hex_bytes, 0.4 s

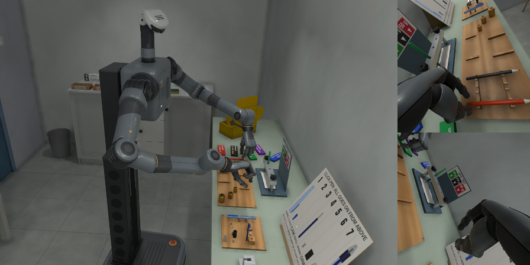R 242 747 1159, 52 85 -12, 75 -39 53, 8, tips 16 29 124, 25 63 125, 6 44 75, -13 40 67. L 286 846 1602, -19 97 17, -38 -23 89, 6, tips 16 -31 124, 25 -62 125, 6 -44 75, -13 -40 67. Base. Camera 897, 2 41 91, 100 -4 0

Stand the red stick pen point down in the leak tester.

800800800800800800EA68008008008008008008008008008008008007F781080D7F68127F1F02800800800800800800800800800800800800800800800
